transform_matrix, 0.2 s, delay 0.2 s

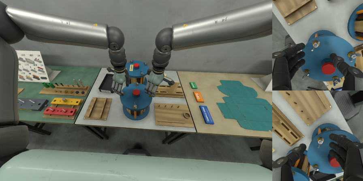R 499 -85 240, 0 -1 -100, -83 55 -1, 57, tips 0 -38 145, 23 37 146, 0 37 147, -23 37 146. L 500 108 236, -1 0 -100, 85 -53 0, 62, tips 0 40 145, 23 -39 146, 0 -39 147, -23 -39 146. Base. Camera 131 7 680, 63 3 -78, 6 -100 0
right matrix: -0.554 -0.833 -0.001 0.499 -0.833 0.554 -0.011 -0.085 0.010 -0.006 -1.000 0.240; gripper: 0.057; thumb: 0.000 -0.038 0.145; index: 0.023 0.037 0.146; middle: 0.000 0.037 0.147; ring: -0.023 0.037 0.146
left matrix: 0.535 0.845 -0.006 0.500 0.845 -0.535 -0.003 0.108 -0.006 -0.003 -1.000 0.236; gripper: 0.062; thumb: 0.000 0.040 0.145; index: 0.023 -0.039 0.146; middle: 0.000 -0.039 0.147; ring: -0.023 -0.039 0.146
base: 0.000 0.000 0.000

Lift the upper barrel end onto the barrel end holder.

right matrix: -0.093 -0.996 -0.005 0.500 -0.996 0.093 -0.011 -0.163 0.011 0.004 -1.000 0.246; gripper: 0.060; thumb: 0.000 -0.040 0.145; index: 0.023 0.038 0.146; middle: 0.000 0.038 0.147; ring: -0.023 0.038 0.146
left matrix: 0.117 0.993 0.001 0.500 0.993 -0.117 -0.003 0.040 -0.003 0.002 -1.000 0.235; gripper: 0.079; thumb: 0.000 0.050 0.145; index: 0.023 -0.048 0.146; middle: 0.000 -0.047 0.147; ring: -0.023 -0.048 0.146
